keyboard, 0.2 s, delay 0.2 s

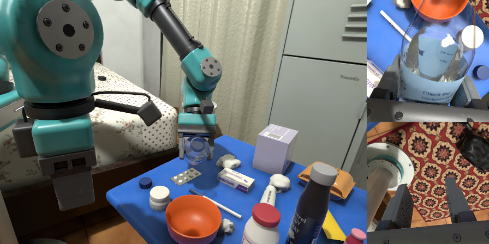R -134 192 238, 0 100 0, 44 0 -90, 46. L 44 285 479, -1 79 -61, -100 2 4, 59. Camera 1025, 2 38 92, 100 -4 0

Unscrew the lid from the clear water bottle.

L> f4 s2 i6 x2
